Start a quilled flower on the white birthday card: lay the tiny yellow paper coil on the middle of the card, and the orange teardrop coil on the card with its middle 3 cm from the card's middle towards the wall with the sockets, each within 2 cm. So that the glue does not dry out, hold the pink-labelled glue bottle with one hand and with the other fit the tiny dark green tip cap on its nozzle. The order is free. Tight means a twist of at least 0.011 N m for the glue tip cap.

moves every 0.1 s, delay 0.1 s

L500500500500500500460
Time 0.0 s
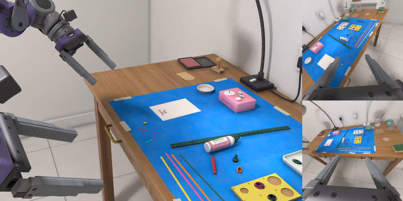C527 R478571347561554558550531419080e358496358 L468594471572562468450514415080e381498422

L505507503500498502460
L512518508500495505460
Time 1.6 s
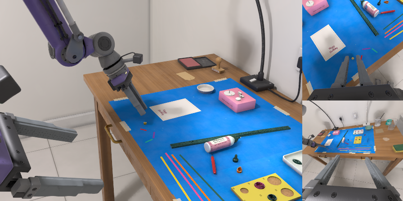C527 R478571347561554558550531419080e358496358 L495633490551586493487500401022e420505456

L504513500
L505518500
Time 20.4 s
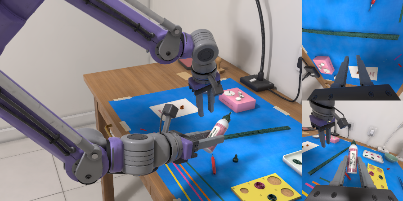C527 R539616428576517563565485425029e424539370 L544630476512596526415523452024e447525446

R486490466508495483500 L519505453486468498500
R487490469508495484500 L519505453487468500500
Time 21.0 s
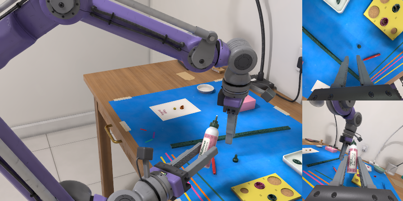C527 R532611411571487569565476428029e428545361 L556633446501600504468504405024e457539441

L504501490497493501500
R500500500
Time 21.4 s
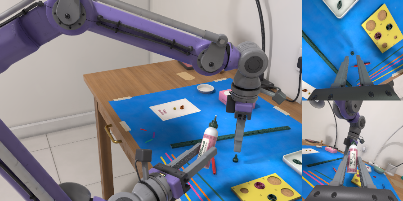C527 R532611411571487569565477428029e428545362 L557633442500600500478500402024e458541441

hold
L500508500
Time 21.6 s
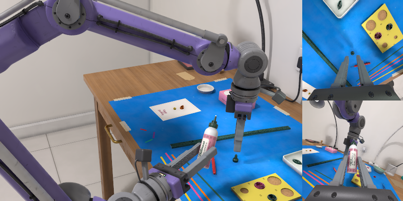C527 R532611411571487569565476428029e428545362 L557633442500600500478500402024e458541441

L501516500
L501520500
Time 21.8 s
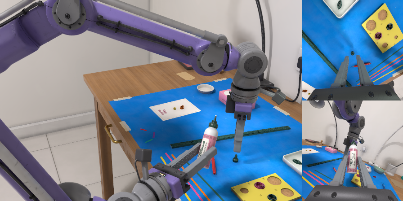C527 R532611411571487569565476428029e428545362 L557635442500600500478500403024e459542441

L501520500
L500517500
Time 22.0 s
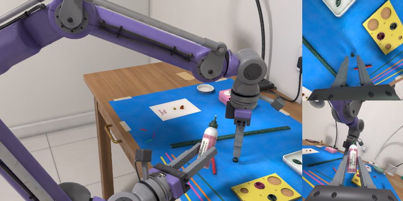C527 R532611411571488569565477428029e428545362 L557640442500600500478500403024e460545441

L500511500
L500505500
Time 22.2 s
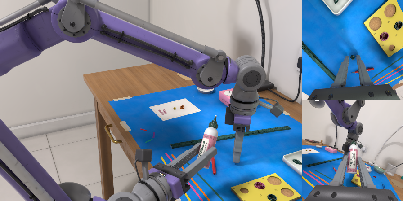C527 R532611411571488569565477428029e428545362 L558643442500600500478500403024e460546441

hold
hold
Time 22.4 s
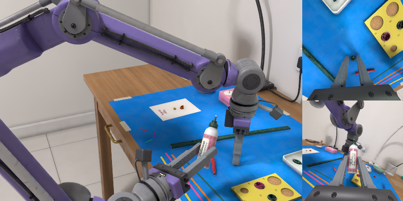C527 R532611411571487569565477428029e428545362 L558644442500600500478500403024e461546441

hold
L500500500500500500497
L500500500500500500496
hold
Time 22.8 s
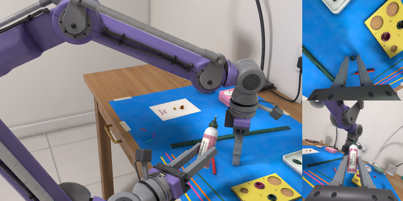C527 R532611411571487569565477428029e428545362 L558644442500600500478500403022e461546441

L500500500500500500497
hold
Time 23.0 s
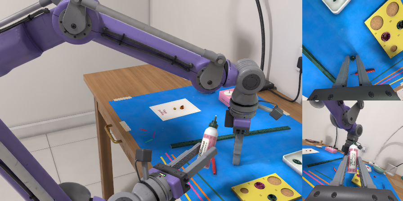C527 R532611411571487569565477428029e428545362 L558644442500600500478500403017e461546441

L500500500500500500497
hold
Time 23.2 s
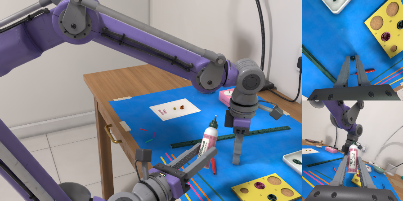C527 R532611411571487569565477428029e428545362 L558644442500600500478500403015e461546441

hold
L499495500
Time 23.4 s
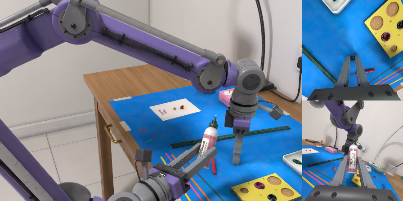C527 R532611411571487569565477428029e428545362 L558644442500600500478500403015e461546441

L499485500
L497474498498499501500
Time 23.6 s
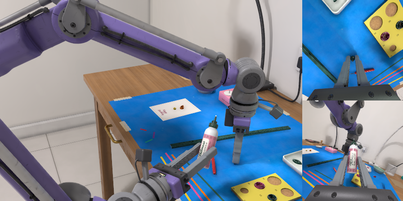C527 R532611411571487569565477428029e428545362 L557640442500600499478499402015e460544441

L494465494494499504500
L491459491489499506500
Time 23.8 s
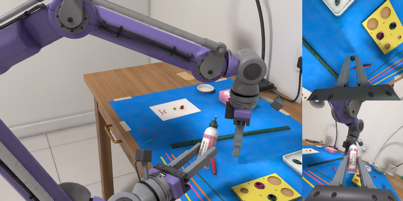C527 R532611411571487569565477428029e428545362 L556634441497600496479495402015e458542441

L488455489487499507500
L487452488486499508500
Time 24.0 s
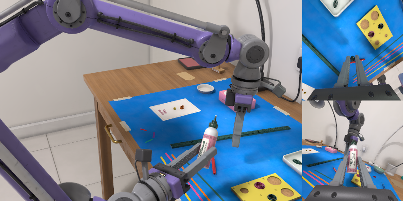C527 R532611411571487569565477428029e428545362 L554624438492599486480485403015e457539443

L487451487485499508500
L487451488486499508500
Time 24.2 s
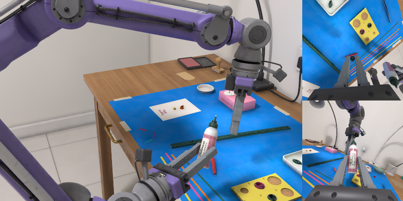C527 R532611411571487569565477428029e428545362 L551613435486596475482473405015e456538444

L487452489488499507500
L486454487488499507500
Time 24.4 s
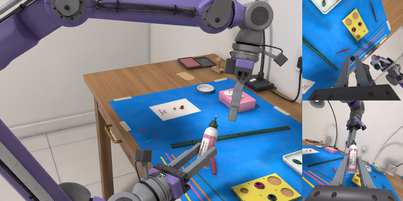C527 R532611411571487569565477428029e428545362 L548602433482592467484464408015e456537446

L484457485486498508500
L484469486487498508500
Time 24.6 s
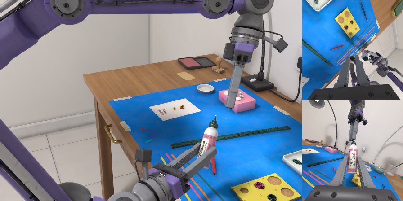C527 R532611411571487569565477428029e428545362 L544592430477587457488454412015e455536447

L485486487489499506500
L487500487492500504500
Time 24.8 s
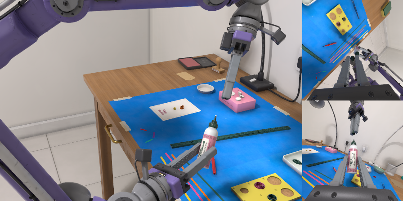C527 R532611411571488569565477428029e428545362 L541589427473582450491446416015e454535447

L490508487
L493512489499500501500
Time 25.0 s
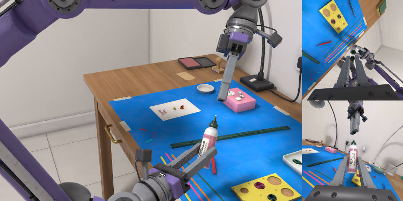C527 R532611411571488569565477428029e428545362 L539590424472580447492443418015e453533447

L494513490
L496510493
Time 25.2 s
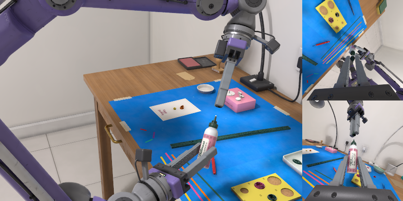C527 R532611411571487569565477428029e428545362 L537593422472580447492443418015e452531446

L498505497
hold
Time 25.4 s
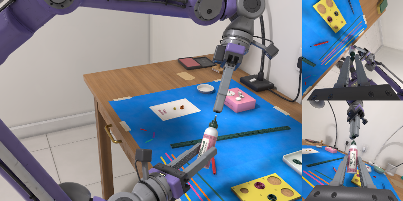C527 R532611411571487569565477428029e428545362 L537595421472580447492443418015e452531445

hold
hold
L500503498
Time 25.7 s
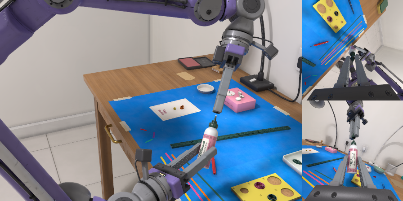C527 R532611411571487569565477428029e428545362 L537595421472580447492443418015e452531445

L499506495
L498508494501500500500
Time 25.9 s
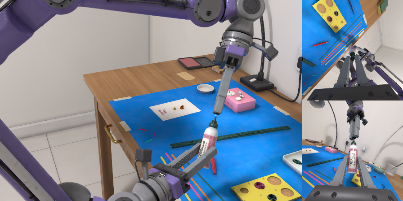C527 R532611411571488569565477428029e428545362 L537596420472580447492443418015e452531445

L497507495
L498504497
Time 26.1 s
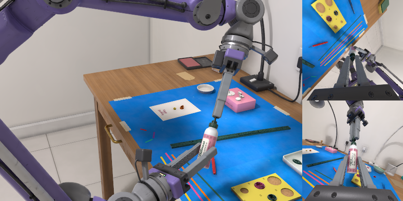C527 R532611411571487569565477428029e428545362 L536598419472581448492444418015e451530444

hold
hold
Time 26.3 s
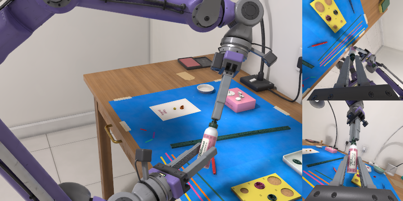C527 R532611411571488569565477428029e428545362 L536598419472581448492444418015e451530444

L500501500
hold
L499502499
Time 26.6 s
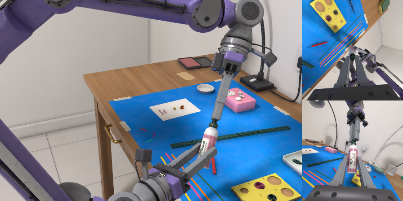C527 R532611411571487569565477428029e428545362 L536598419472581448492444418015e451530444

L499502498
L499503498
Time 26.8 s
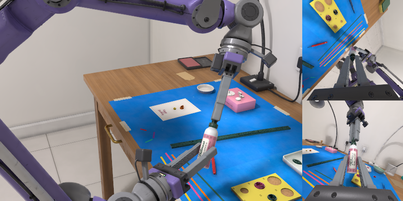C527 R532611411571488569565477428029e428545362 L536599418472581448492444418015e451530444

L499503498
L499502499
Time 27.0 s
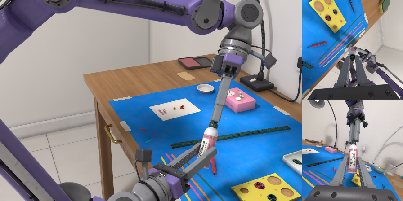C527 R532611411571488569565476428029e428545361 L536599418472581448492444418015e451530444

hold
hold
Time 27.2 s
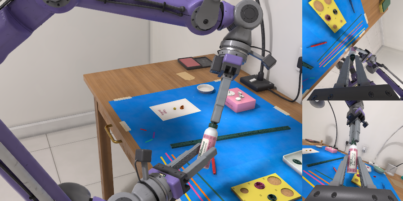C527 R532611411571488569565476428029e428545361 L535599418472581448492444418015e451530444

R501500501501499500500 L500501499497509494500
R501500501501497501500 L500501499493519487500
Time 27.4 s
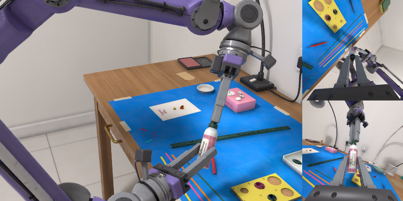C527 R532611411571487569566477428029e428545361 L536599418472581448486443419015e451530444

R500500501501496503500 L500501499490529481500
R500499501502495504500 L499500499487537476500
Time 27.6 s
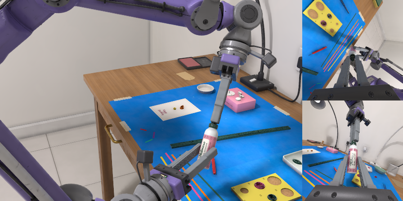C527 R532611411569489572569480431029e428545361 L536599418472581448454441434015e451530444

R500499501502494503500 L499500499486541473500
R500500501502494503500 L500500500485542473500
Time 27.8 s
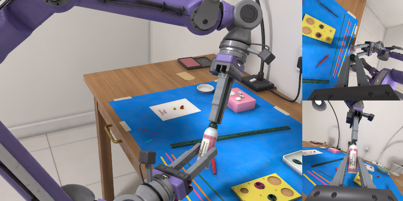C527 R532611411565489575573482434029e428546360 L535599418472581448425448459015e450529444

R500500500502495504500 L500501499485542473500
R500500500502495504500 L500501500486541473500
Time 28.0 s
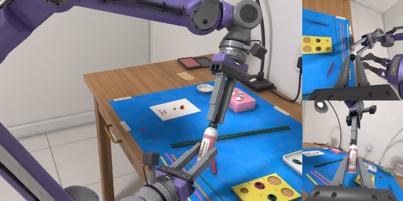C527 R532611411563490577576486436029e428546359 L535599418472580447408462491015e451530444

R500499500502494503500 L499500500486541473500
R500499500502494503500 L499500500485541473500
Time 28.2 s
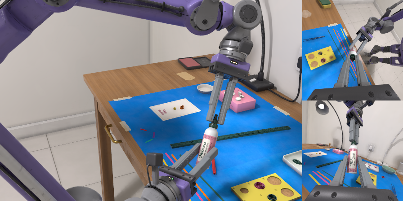C527 R532611411560490579578488439029e428547358 L535599418472581447404477516015e450529444

R500500501502495504500 L500501500485542473500
R500500501502495504500 L500501500486542473500
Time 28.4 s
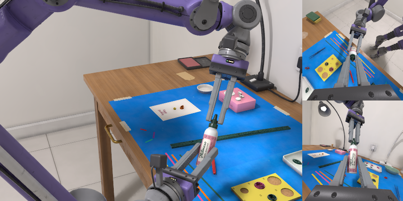C527 R532611411557491581581491442029e428547358 L535599418472580447411500546015e451529444

R500500500502494503500 L500500500486541473500
R500499500502494503500 L500500499486541473500
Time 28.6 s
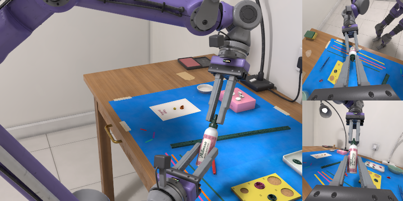C527 R532611411554491584584494446029e429548357 L535599418472580447432523570015e451529444

R500500500502495503500 L500500500486542473500
R500500501502495503500 L500501500485542473500
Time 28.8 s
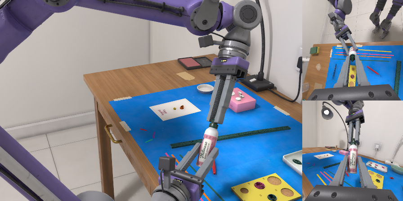C527 R532611411551491586586497449029e429549357 L535599418472580447464542583015e451530444

R500500501502494504500 L500501500485541473500
R499499500502494504500 L500500500486541472500
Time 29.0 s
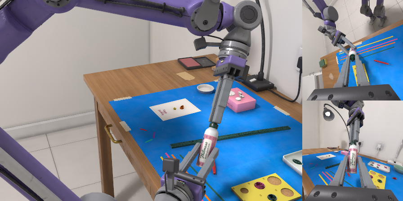C527 R532611411547492588588500453029e430550356 L535600418472580447500555583015e451530444

R499499500502494503500 L499500500486542472500
R499500500502494503500 L500501500486542473500
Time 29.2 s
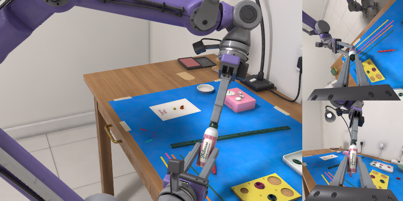C527 R531611411544492590590503457029e430552356 L535599418472580447537560571015e451529444

R500500500502495503500 L501501500486541473500
R500500500502495503500 L501500500485541473500
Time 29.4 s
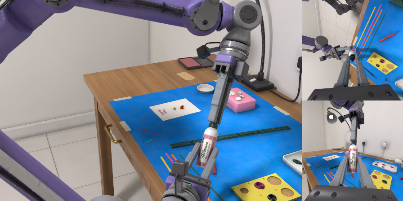C527 R532611411540491591591506460029e431553355 L535600418472580447568555548015e451530444

R500499501502494503500 L500500500485542473500
R500500500502494503500 L500500500486542473500
